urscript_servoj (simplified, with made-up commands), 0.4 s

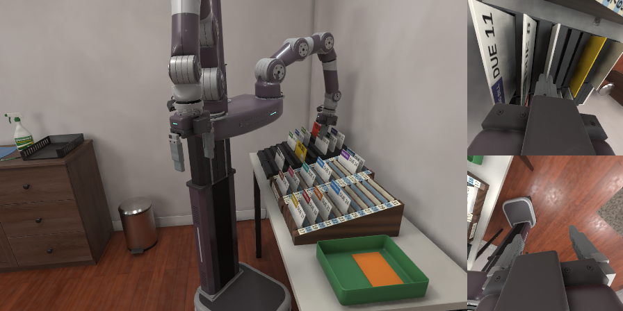R joints 55 4 20 128 0 28 -55, 214 -404 394, 0 0 -100, 0 -100 0, 94. L joints 72 60 10 94 -12 25 -107, 156 547 179, -13 -13 -98, -71 -68 18, 2. Torso joints 949. Base. Camera 741 -854 671, -61 70 -37, 77 64 -5
right: servoj([0.9530, 0.0683, 0.3559, 2.2327, 0.0020, 0.4809, -0.9543])
right: rq_move(0)
left: servoj([1.2553, 1.0517, 0.1821, 1.6370, -0.2057, 0.4406, -1.8692])
left: rq_move(250)
set_torso([0.949])
set_base([0.000, 0.000, 0.0000])

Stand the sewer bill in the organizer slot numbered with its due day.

right: servoj([0.9524, 0.0692, 0.3558, 2.2318, 0.0019, 0.4812, -0.9535])
left: servoj([1.2125, 0.9208, 0.1646, 1.7153, -0.1647, 0.5127, -1.8699])
left: rq_move(255)
set_base([0.000, 0.000, 0.0001])
